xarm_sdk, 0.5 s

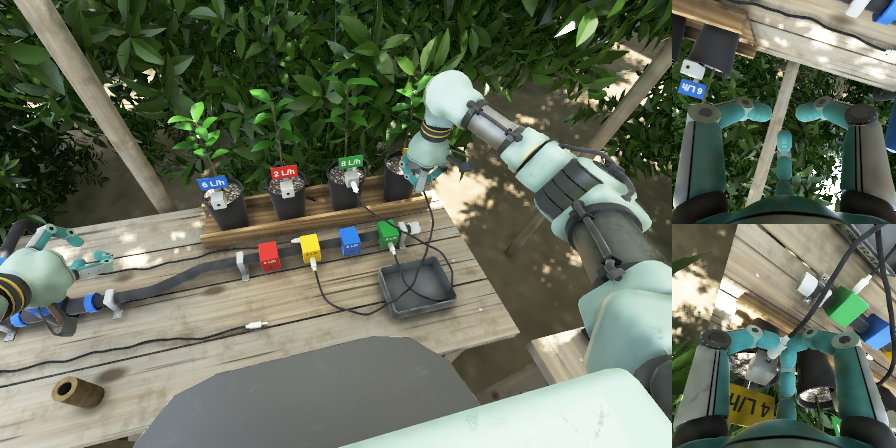R 588 -342 154, 4 0 -100, -5 100 0, 6, tips 0 -14 131, 8 7 132, -3 8 131. L 511 357 206, 81 -14 -57, -32 71 -63, 30, tips 0 23 133, 20 -12 132, -20 -11 133. Base. Camera 97 -17 682, 61 -15 -78, -23 -97 0
right.set_servo_cartesian([587.8, -342.4, 154.1, -179.9, 2.5, -177.1])
right.set_gripper_position(36)
right.move_thumb(0.0, -13.9, 131.5)
right.move_index(8.3, 6.8, 131.7)
right.move_middle(-3.1, 7.8, 131.1)
left.set_servo_cartesian([510.8, 356.6, 206.1, -132.4, 31.8, -125.7])
left.set_gripper_position(182)
left.move_thumb(0.0, 23.0, 132.6)
left.move_index(20.3, -11.8, 132.5)
left.move_middle(-20.2, -11.2, 132.9)
base.move(0.0, 0.0, 0.0)

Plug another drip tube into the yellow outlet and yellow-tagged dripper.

right.set_servo_cartesian([596.1, -342.3, 155.1, -179.8, 2.7, -177.2])
right.set_gripper_position(89)
right.move_thumb(0.0, 8.2, 114.5)
right.move_index(-17.1, -9.2, 103.8)
right.move_middle(17.4, -10.1, 104.1)
left.set_servo_cartesian([511.9, 356.9, 205.4, -132.5, 31.7, -125.8])
left.move_thumb(0.0, 22.9, 132.6)
left.move_index(20.3, -11.6, 132.6)
left.move_middle(-20.7, -11.8, 132.9)
base.move(-0.1, 0.0, 0.0)
